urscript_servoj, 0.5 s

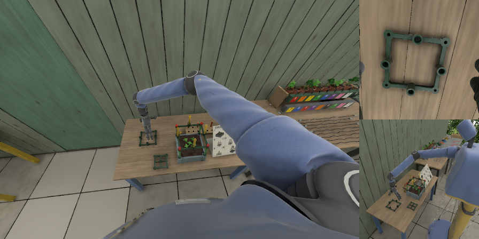R joints 79 2 -114 64 -64 0 -23, 818 96 149, -1 -2 -100, -100 4 1, 152, tips 0 -92 177, 15 91 178, -15 91 178. Torso joints 905. Base. Camera 135 -21 1037, 63 -15 -76, -23 -97 0
servoj([1.3710, 0.0381, -1.9891, 1.1167, -1.1235, -0.0002, -0.4080])
rq_move(0)
set_thumb([0.000, -0.092, 0.177])
set_index([0.015, 0.091, 0.178])
set_middle([-0.015, 0.091, 0.178])
set_torso([0.905])
set_base([0.000, 0.000, 0.0000])

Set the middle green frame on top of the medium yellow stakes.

servoj([1.2787, -0.0733, -2.0054, 0.8945, -1.0819, 0.0103, -0.4163])
set_thumb([0.000, -0.091, 0.177])
